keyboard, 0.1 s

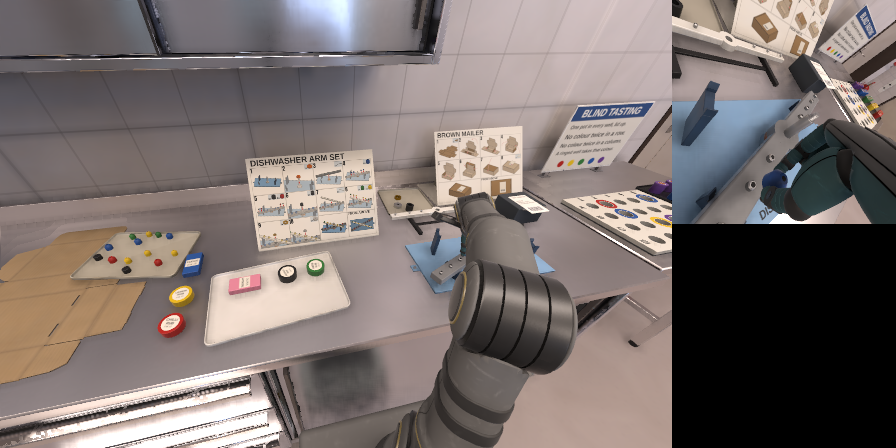R 363 471 495, 0 100 0, 79 0 62, 7, tips 13 26 104, 13 52 105, 6 38 53. Base. Camera 566, 0 61 80, 100 0 0

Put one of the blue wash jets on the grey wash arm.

> a1 f3 w1 x7
